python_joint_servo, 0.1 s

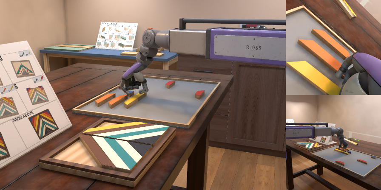R joints 23 88 132 10 -65 -23, 682 -225 32, -21 1 -98, 98 -3 -21, 19, tips 17 21 105, 17 74 106, 7 36 86, -8 32 79, -18 32 70. Torso joints 680. Base. Camera 227 983 392, 32 -91 -27, -94 -33 1
arm.servo_j([0.399, 1.543, 0.132, 0.167, -1.140, -0.403])
arm.gripper.move(0.019)
arm.move_thumb(0.017, 0.021, 0.105)
arm.move_index(0.017, 0.074, 0.106)
arm.move_middle(0.007, 0.036, 0.086)
arm.move_ring(-0.008, 0.032, 0.079)
arm.move_little(-0.018, 0.032, 0.070)
torso.move(0.680)
base.move(0.000, 0.000, 0.000)

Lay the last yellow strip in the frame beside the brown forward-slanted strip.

arm.servo_j([0.399, 1.525, 0.132, 0.168, -1.122, -0.406])
arm.gripper.move(0.014)
arm.move_thumb(0.018, 0.025, 0.104)
arm.move_index(0.018, 0.069, 0.106)
arm.move_middle(0.007, 0.037, 0.086)
arm.move_ring(-0.008, 0.031, 0.078)
arm.move_little(-0.017, 0.033, 0.071)
